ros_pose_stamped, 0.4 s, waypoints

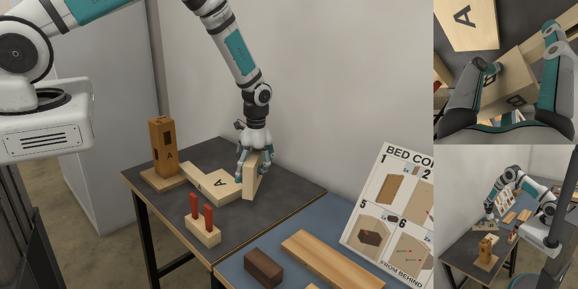R 614 101 917, 0 0 -100, 75 -66 0, 33, tips 0 -21 146, 90 -29 145, 14 22 145, -13 23 146, -88 -30 145. Base. Camera 220 -682 1434, 29 85 -44, 94 -34 -4
pose: {position: {x: 0.6137, y: 0.1012, z: 0.9173}, orientation: {x: -0.911, y: -0.412, z: 0.002, w: 0.000}}
gripper: {position: 0.0330}
thumb: {thumb_x: 0.0000, thumb_y: -0.0206, thumb_z: 0.1457}
index: {index_x: 0.0900, index_y: -0.0290, index_z: 0.1447}
middle: {middle_x: 0.0142, middle_y: 0.0224, middle_z: 0.1454}
ring: {ring_x: -0.0128, ring_y: 0.0231, ring_z: 0.1459}
little: {little_x: -0.0885, little_y: -0.0298, little_z: 0.1449}
base: {forward: 0.0000, left: 0.0000, turn_left: 0.000}

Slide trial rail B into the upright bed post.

pose: {position: {x: 0.6100, y: 0.1364, z: 0.9249}, orientation: {x: -0.840, y: -0.542, z: 0.006, w: 0.003}}
gripper: {position: 0.0179}
thumb: {thumb_x: 0.0000, thumb_y: 0.0079, thumb_z: 0.1262}
index: {index_x: 0.0896, index_y: -0.0289, index_z: 0.1449}
middle: {middle_x: 0.0102, middle_y: -0.0006, middle_z: 0.1344}
ring: {ring_x: -0.0110, ring_y: -0.0060, ring_z: 0.1319}
little: {little_x: -0.0887, little_y: -0.0293, little_z: 0.1448}
